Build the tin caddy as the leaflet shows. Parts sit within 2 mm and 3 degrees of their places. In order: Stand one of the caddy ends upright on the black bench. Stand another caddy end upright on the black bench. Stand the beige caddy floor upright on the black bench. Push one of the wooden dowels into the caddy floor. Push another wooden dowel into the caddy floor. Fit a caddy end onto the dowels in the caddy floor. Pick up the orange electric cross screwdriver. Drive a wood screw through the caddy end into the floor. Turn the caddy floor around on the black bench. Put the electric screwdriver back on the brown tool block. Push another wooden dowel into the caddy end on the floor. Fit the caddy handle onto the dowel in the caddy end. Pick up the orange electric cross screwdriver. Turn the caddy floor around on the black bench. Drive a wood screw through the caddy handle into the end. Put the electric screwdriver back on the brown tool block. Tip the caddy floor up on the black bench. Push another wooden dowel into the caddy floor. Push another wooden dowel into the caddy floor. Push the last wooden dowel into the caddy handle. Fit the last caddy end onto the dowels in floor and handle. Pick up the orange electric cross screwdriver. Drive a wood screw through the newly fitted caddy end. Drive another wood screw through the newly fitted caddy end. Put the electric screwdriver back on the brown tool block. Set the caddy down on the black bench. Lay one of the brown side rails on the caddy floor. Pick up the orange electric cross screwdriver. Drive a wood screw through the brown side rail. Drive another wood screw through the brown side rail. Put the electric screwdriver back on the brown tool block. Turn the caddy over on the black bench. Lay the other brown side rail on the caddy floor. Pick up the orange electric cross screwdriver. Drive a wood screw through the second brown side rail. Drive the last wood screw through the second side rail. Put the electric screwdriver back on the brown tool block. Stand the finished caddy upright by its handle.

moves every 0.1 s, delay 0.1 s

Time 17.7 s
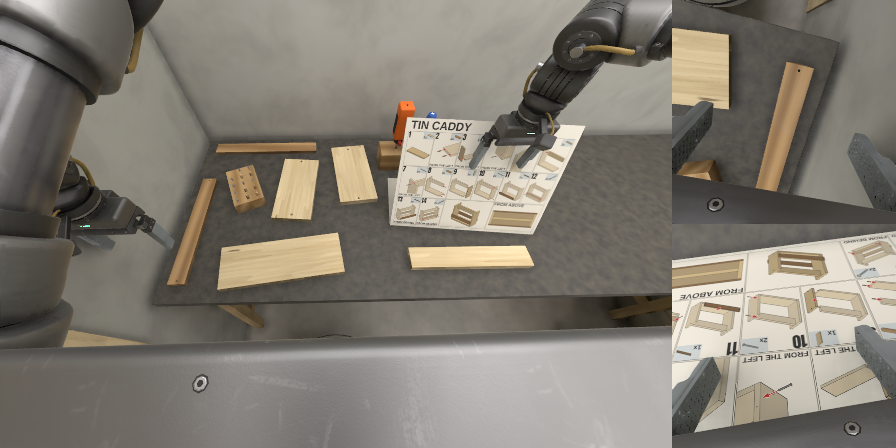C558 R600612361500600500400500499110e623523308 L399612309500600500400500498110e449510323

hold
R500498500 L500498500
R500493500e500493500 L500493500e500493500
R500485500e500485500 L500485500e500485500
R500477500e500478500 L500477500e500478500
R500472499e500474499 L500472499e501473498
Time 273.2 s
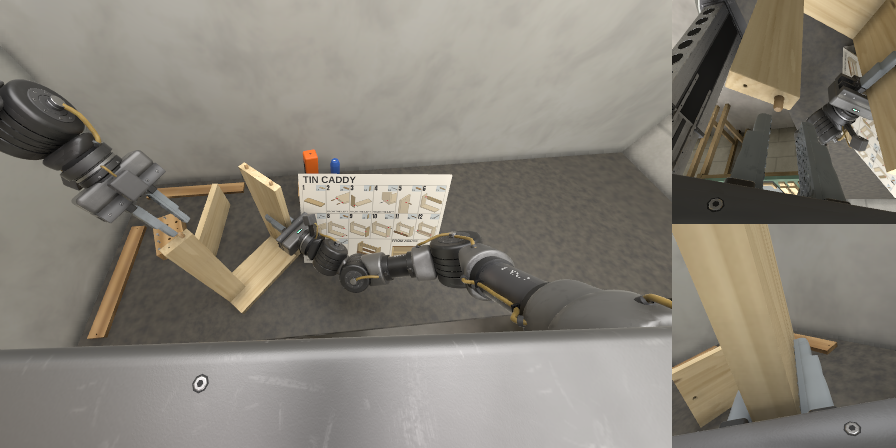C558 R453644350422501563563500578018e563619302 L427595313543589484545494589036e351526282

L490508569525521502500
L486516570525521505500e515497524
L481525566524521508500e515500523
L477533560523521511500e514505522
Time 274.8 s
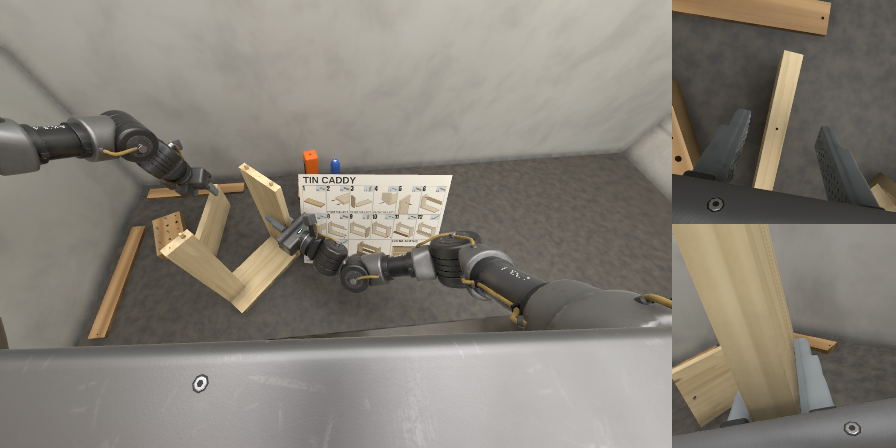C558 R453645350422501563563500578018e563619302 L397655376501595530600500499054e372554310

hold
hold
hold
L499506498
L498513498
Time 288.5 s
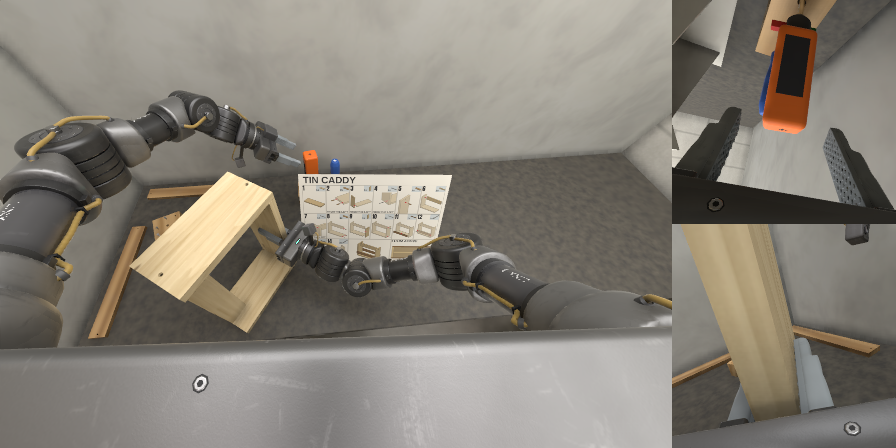C558 R448644340413495549549501587018e564620302 L470632395575564518477499597068e398569324

L517513506498499502500
L525519508
L526522509498499501500
L524521507
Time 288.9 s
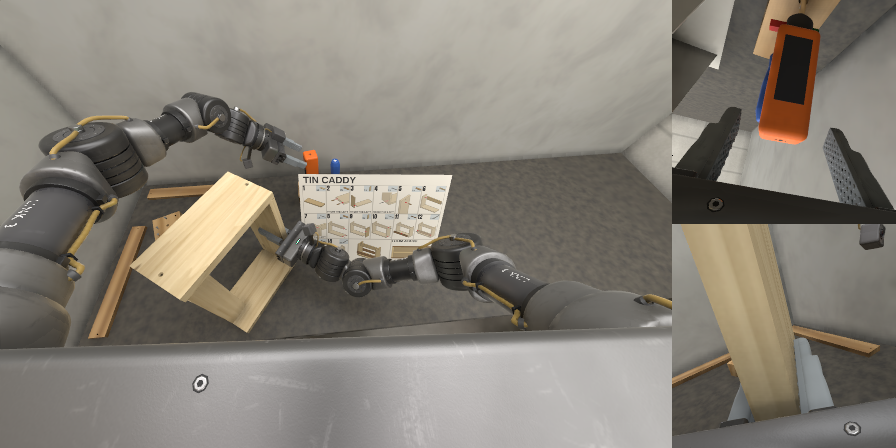C558 R448644340413495549549501587018e564620302 L477638398574565518476501597068e410572327

L520517506
L514513504
L510509503
L505505502
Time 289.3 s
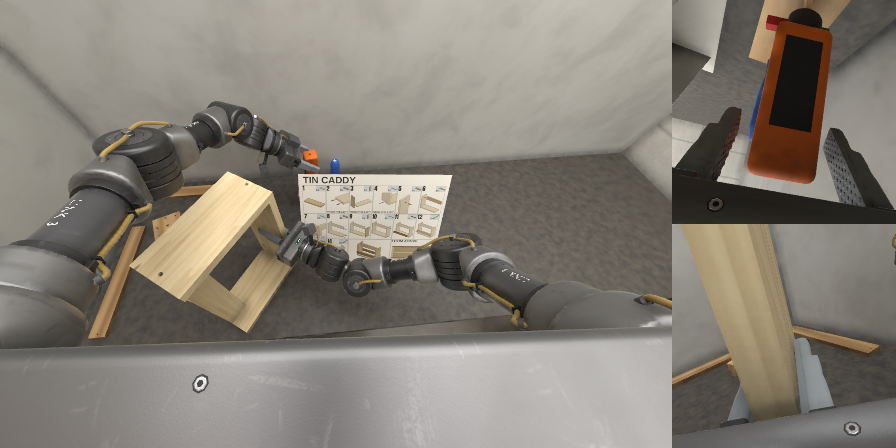C558 R448644340413495549549501587018e564620302 L484644399573566517476502597068e420575328

L502502501
hold
L500500500500500501460
L500500501500500501460
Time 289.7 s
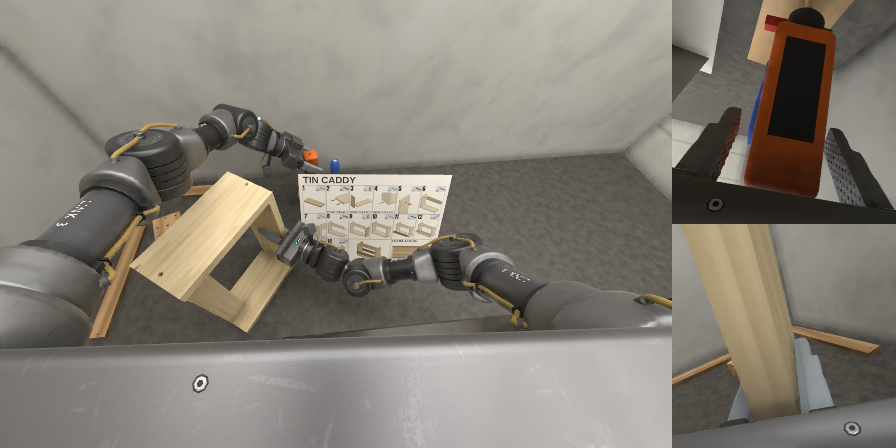C558 R449644340413495549549501587018e564620302 L485645400573566517475502597068e421575328

L500500501500500500460
L500500500500500500460
L499500500500500500460
L499500500500500500490
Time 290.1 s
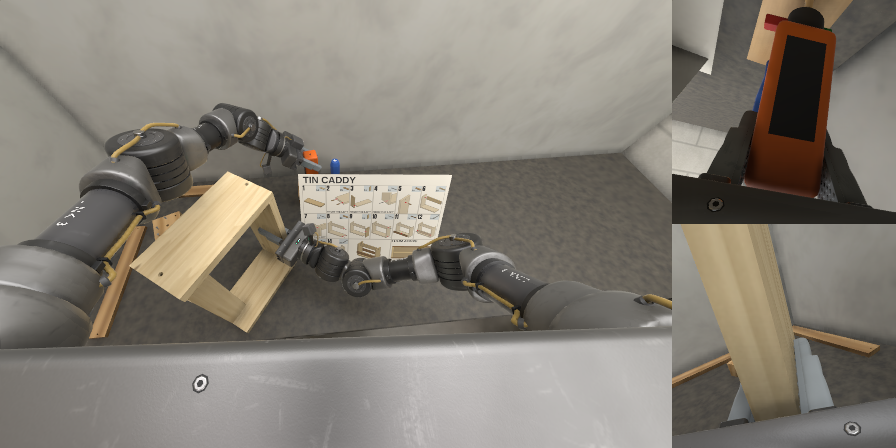C558 R448644340413495549549501587018e564620302 L485645400573566517476502597042e421575328

L500500501500500500490
L500501500500500500490
hold
hold
